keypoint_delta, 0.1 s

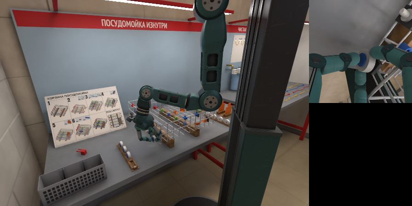R -29 426 649, 28 94 17, 81 -33 49, 24, tips 0 -10 147, 22 13 152, -23 13 152. Base. Camera 505, -1 34 94, 100 4 0

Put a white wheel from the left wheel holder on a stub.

R500500500511496507488505493t500499500i484491493m516490492 B500500500
